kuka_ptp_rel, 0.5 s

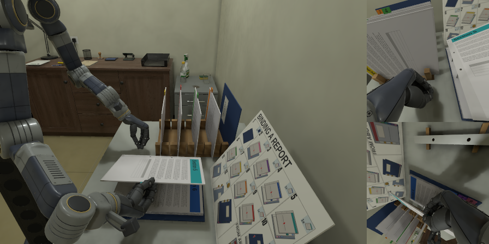R joints 92 19 -35 62 67 -95 65, 384 -409 126, 67 74 9, 15 -2 -99, 0, tips 16 41 123, 21 55 124, 4 56 124, -12 55 121, -27 54 109. L joints 19 16 -84 81 -10 -54 85, 381 -105 49, -7 -39 -92, -99 -6 10, 0, tips 15 -42 124, 22 -51 126, 4 -49 125, -12 -51 122, -28 -53 109. Torso joints 681. Base. Camera 339 -854 561, 26 84 -48, 96 -29 1

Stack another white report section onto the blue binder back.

R: PTP_REL {A1 -0.37, A2 -0.64, A3 -0.12, A4 -1.05, A5 -1.36, A6 2.13, A7 -1.61}
L: GRIP(0.3)
